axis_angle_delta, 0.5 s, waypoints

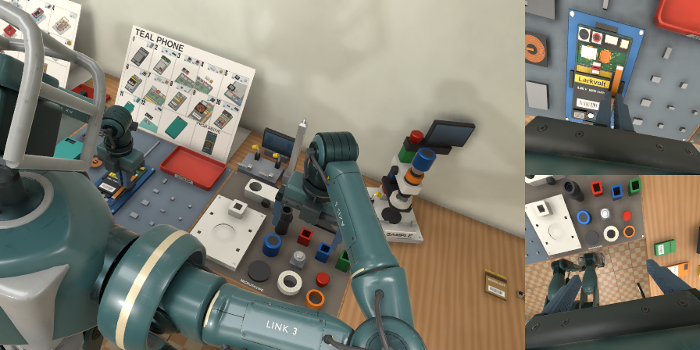R 309 -368 1052, 0 0 -100, 0 -100 0, 110. L 400 142 822, 0 0 -100, 0 -100 0, 7. Base. Camera -194 -404 1675, 68 19 -71, 40 -91 14

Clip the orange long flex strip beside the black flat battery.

left position: 0.0 0.0 -1.3; gripper: 0.0
base: 0.0 0.0 0.0
